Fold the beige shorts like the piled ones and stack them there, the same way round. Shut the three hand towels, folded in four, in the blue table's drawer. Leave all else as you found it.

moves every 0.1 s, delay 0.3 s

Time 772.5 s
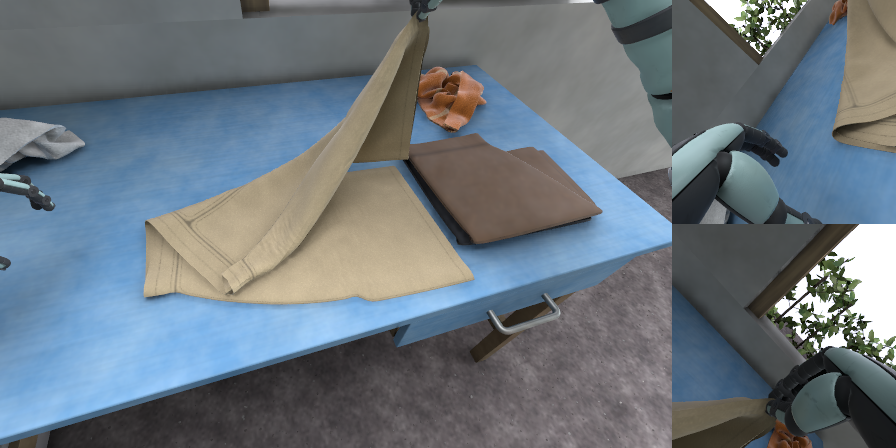C549 R528532367493597524473475593000t515537602i518549606m505546604e589538301 L409579312503599517485517403067t512500604i518421605m503421605e369520219 E489534

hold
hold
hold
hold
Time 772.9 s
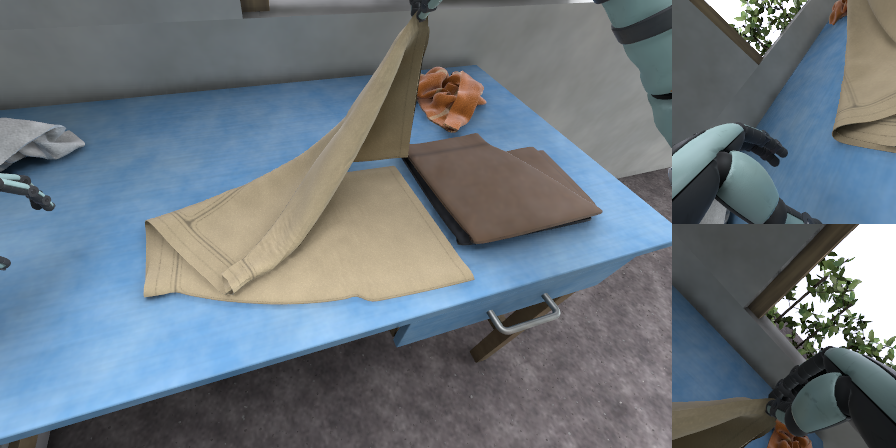C549 R528532367493597524473475593000t515537602i518549606m505546604e589538301 L409579312503599517485517403067t512500604i518421605m503421605e369520219 E489534

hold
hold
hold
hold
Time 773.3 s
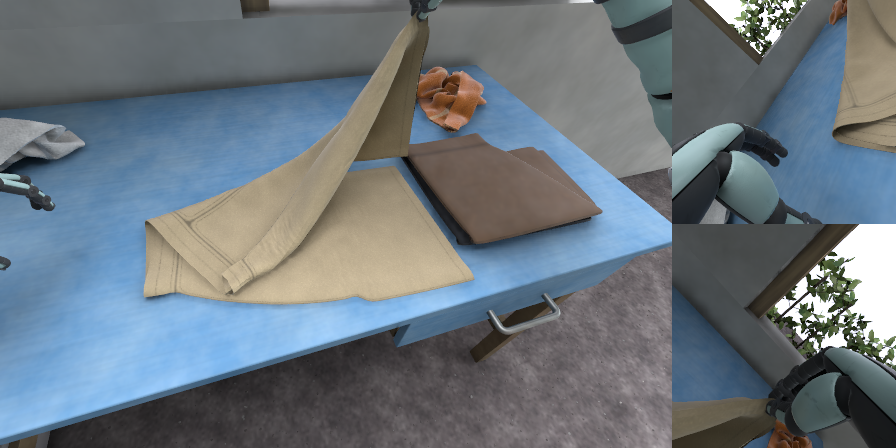C549 R528532367493597524473475593000t515537602i518549606m505546604e589538301 L409579312503599517485517403067t512500604i518421605m503421605e369520219 E489534

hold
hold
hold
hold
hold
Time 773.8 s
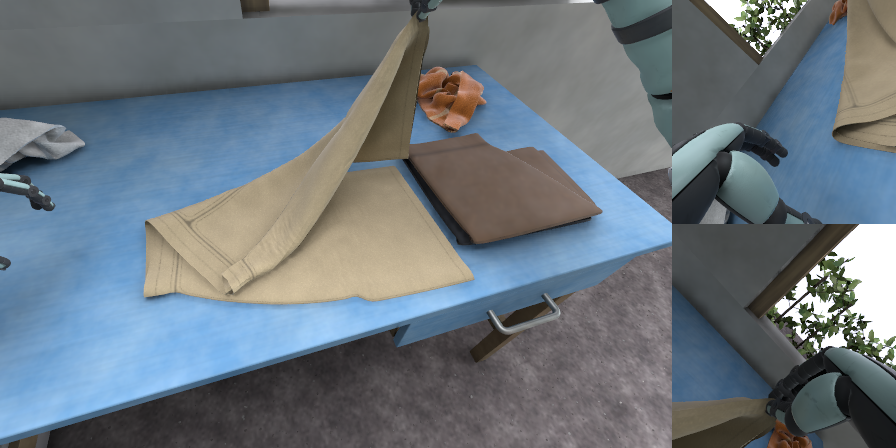C549 R528532367493597524473475593000t515537602i518549606m505546604e589538301 L409579312503599517485517403067t512500604i518421605m503421605e369520219 E489534

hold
R501498500
R500498501 B499500500
R499498503 B496500500
R499498504 B494499500
R499497505501501501500 B492499500
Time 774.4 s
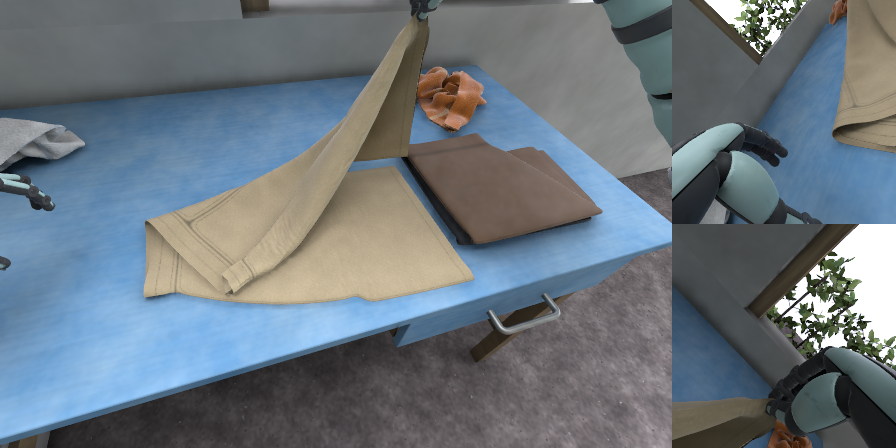C549 R528532367493597524473475593000t515537602i518549606m505546604e588538301 L409579312503599517485517403067t512500604i518421605m503421605e369520219 E489534

R499498508 L501498499 B489499500
R498498510 B488498500
R497498511 B487498501
R497499513 B486498501
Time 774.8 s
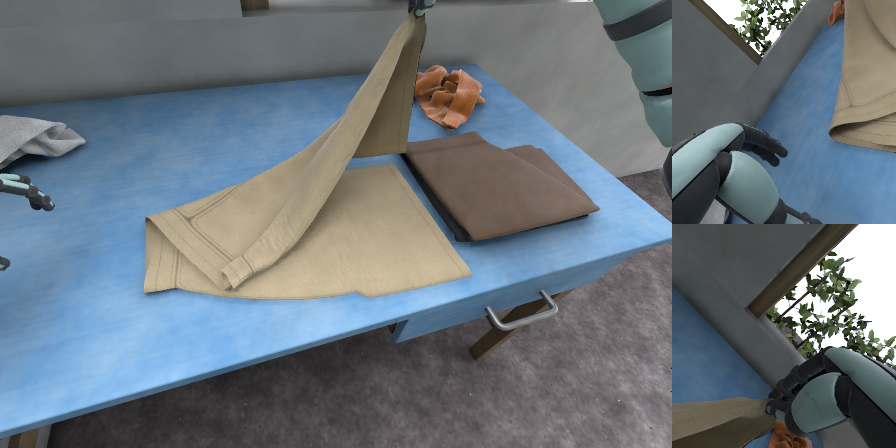C549 R527532370493597525474474593000t515537602i518549606m505546604e586538302 L409578312503599517485517403067t512500604i518421605m503421605e369520218 E489534

R496498513 B485498500
R497498512 B485498500
R497499511 B486498500
R497498511 B487499501
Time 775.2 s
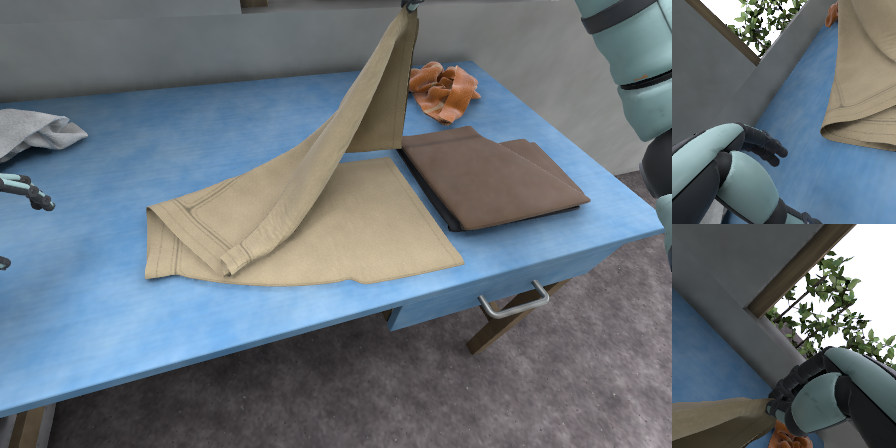C549 R526532376493597525474474593000t515537602i518549606m505546604e581538304 L409579312503599517485517403067t512500604i518421605m503421605e369520218 E489534

R497498510 B488499501
R497499509 B490499500
R498499506 B492499500
R500498504 B494499500
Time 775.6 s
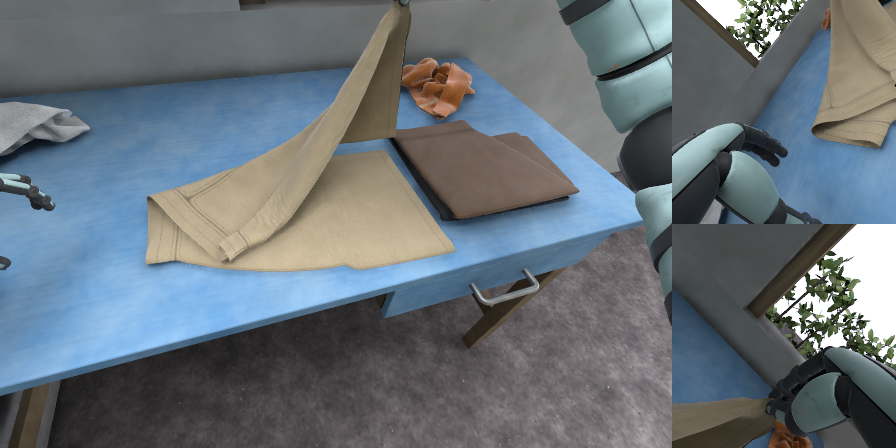C549 R524532382493597525474474593000t515537602i518549606m505546604e576537306 L409579312503599517485517403067t512500604i518421605m503421605e369520219 E489534

hold
R501498500
hold
hold
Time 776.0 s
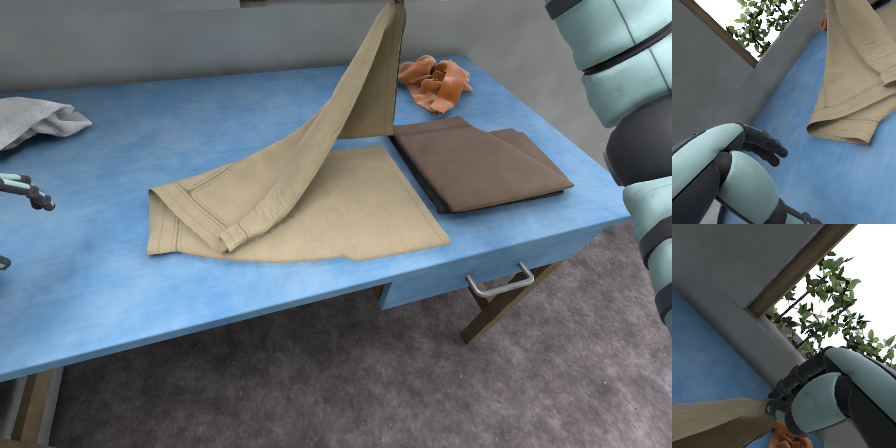C549 R523532385493597525474474593000t515537602i518549606m505546604e574537307 L409579312503599517485517403067t512500604i518421605m503421605e369520220 E489534

hold
hold
R501498498
hold
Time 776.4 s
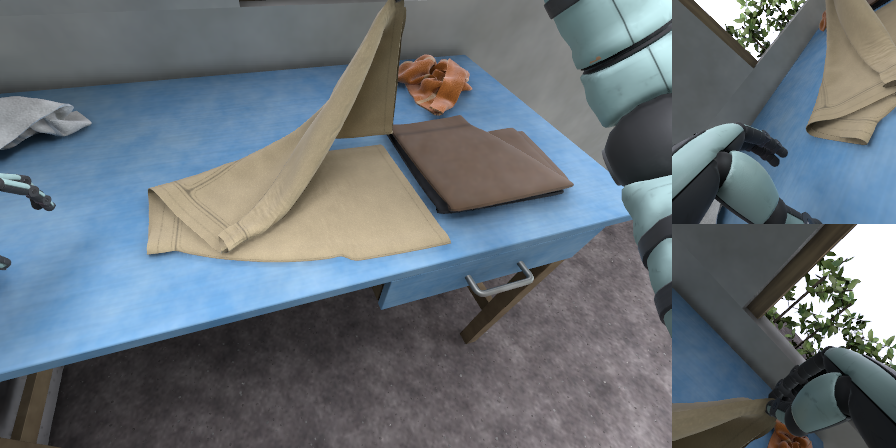C549 R523532385493597525474474593000t515537602i518549606m505546604e574537307 L409579312503599516485517403067t512500604i518421605m503421605e369520219 E489534

hold
hold
hold
hold
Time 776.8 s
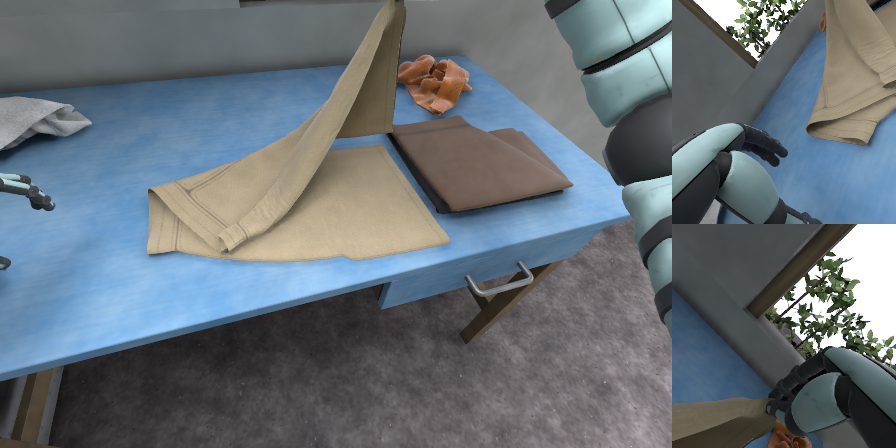C549 R523532385493597525474474593000t515537602i518549606m505546604e574537307 L409579312503599517485517403067t512500604i518421605m503421605e369520219 E489534

L502498499500500499500
L505499499499498496500
L510499498497495490500
L517499497495491482500
L524499497492487474500
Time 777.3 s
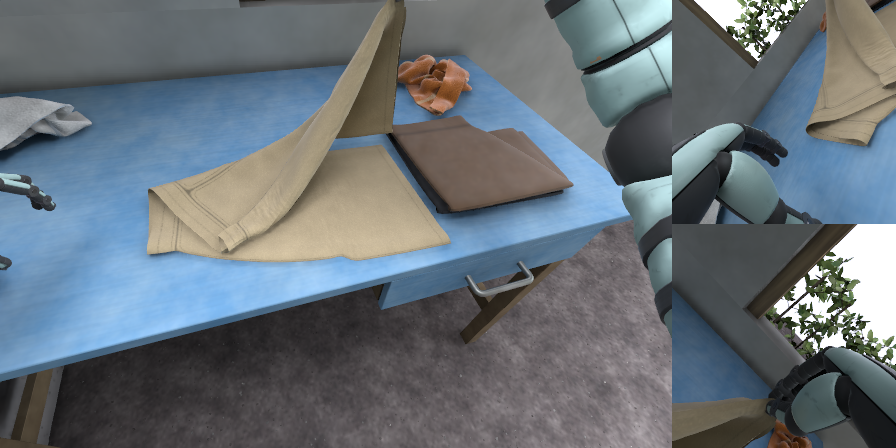C549 R523532385493597525474474593000t515537602i518549606m505546604e574537307 L410579312506599516487516402067t512500604i518421605m503421605e369520220 E489534

L530498496489484468500
L534495497486480462500
L537492498481476456500e499506512
L538488500476472450500
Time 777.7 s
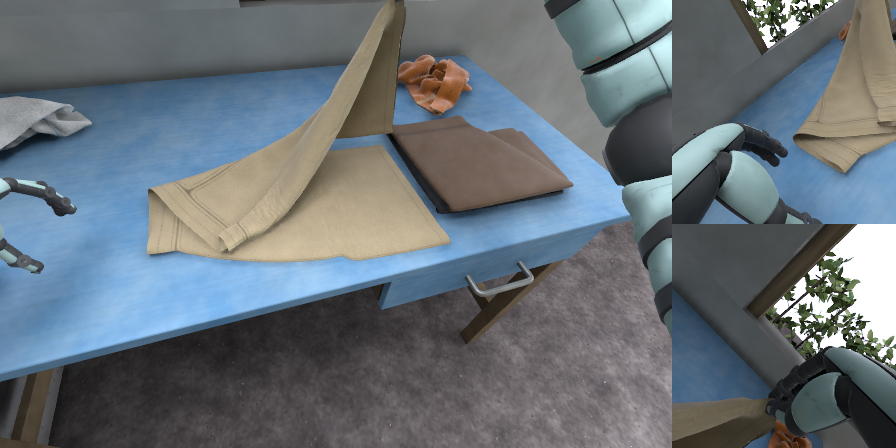C549 R523532385493597525474474593000t515537602i518549606m505546604e574537307 L421579311539592508510504401067t513500604i518421605m503421605e369520222 E489534

L536485503472469446500
L533483505467467444500
L528483508461465442500e499513515
L522485511455464440500e498516514
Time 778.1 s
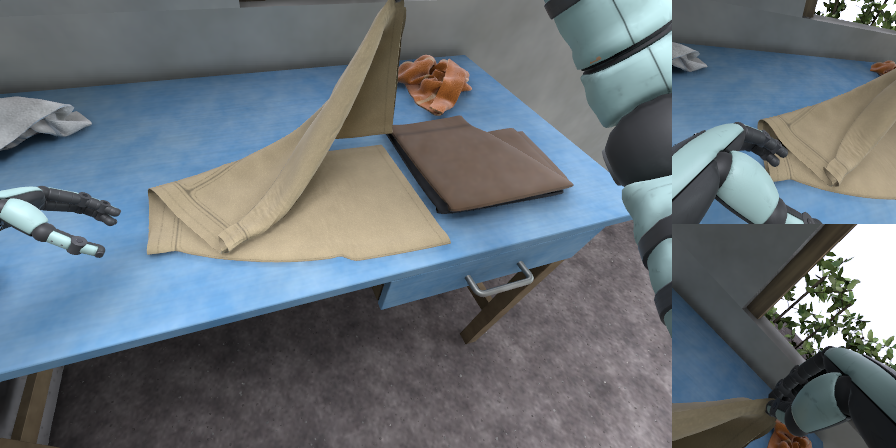C549 R523532385493597525474474593000t515537602i518549606m505546604e574537307 L438573311589544510534451419067t513500604i518421605m503421605e369522227 E489534

L516489512451463439500e499516514
L510493513448464439500e499517513
L506499511445466439500e498519512
L503506508444468441500e499521509
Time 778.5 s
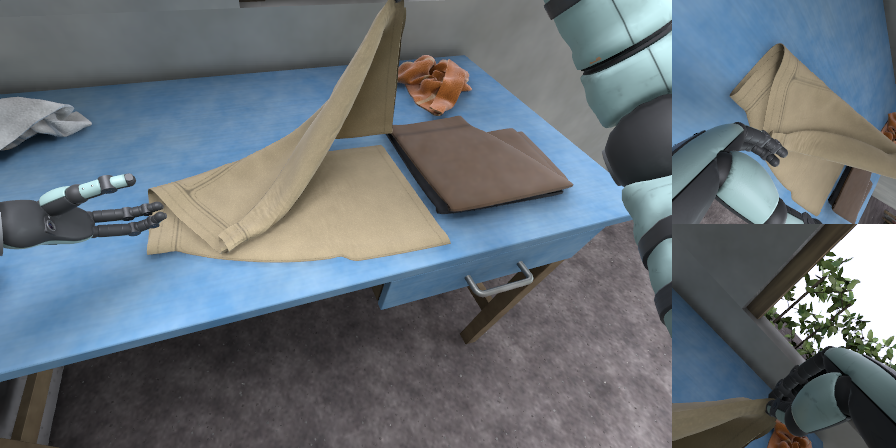C549 R523532385493597525474474593000t515537602i518549606m505546604e574537307 L448565317581483556489402486067t513500604i518421605m503421605e369527232 E489534

L503511505444470442500e499523509
L503512502445472444500
L503514499447475447500
L504514496450477451500
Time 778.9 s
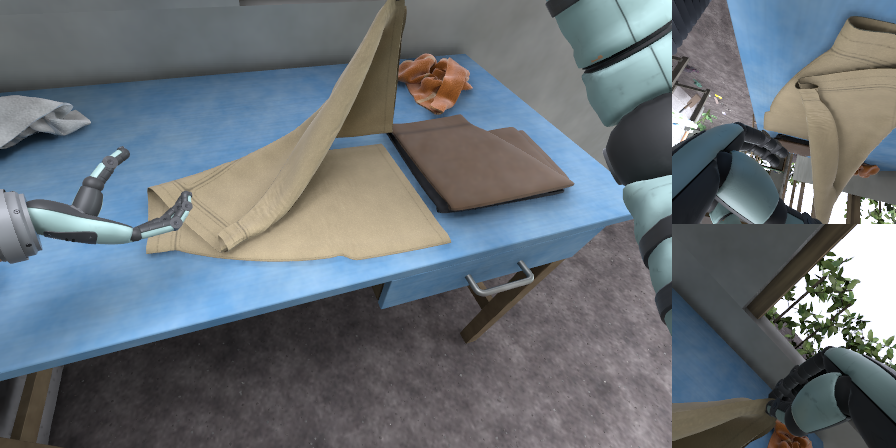C549 R523532385493597525474474593000t515537602i518549606m505546604e574537307 L448568323528503596412461527067t513500604i518421605m503421605e368535235 E489534

L505513495455480455500e500517503
L505510494460482460500e500514502
L505507493465484466500
L504506494471487472500
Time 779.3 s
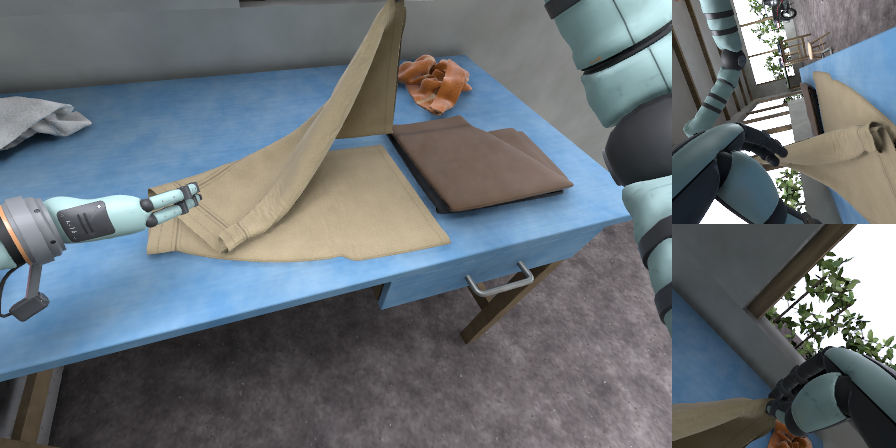C549 R523532385493597525474474593000t515537602i518549606m505546604e574537307 L449577322519560578410543489067t513500604i518421605m503421605e368544236 E489534

L503504495478491478500
L503502496485494485500
L502500497492496492500
hold
